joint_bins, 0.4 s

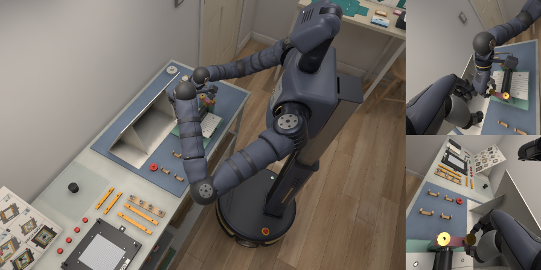R joints 41 15 -50 106 38 -81 10, 491 36 170, 1 0 -100, 64 77 0, 11, tips 15 28 124, 16 64 125, 7 45 63, -10 43 56, -22 42 51. L joints 67 47 -48 119 85 -82 5, 460 119 342, 0 0 -100, -50 87 0, 34, tips 15 -23 125, 21 -72 125, 4 -71 126, -12 -72 122, -27 -74 109. Torso joints 827. Base. Camera 234 812 1194, 12 -56 -82, -97 -25 4

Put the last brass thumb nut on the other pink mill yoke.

126 130 128 129 128 130 128 0 128 128 128 128 128 128 128 128 128 128 128 128 128 128 128 129 127 128 129 128 128 129 90 128 128 128 128 128 128 128 128 128 128 128 128 128 128 128 128 128 128 128
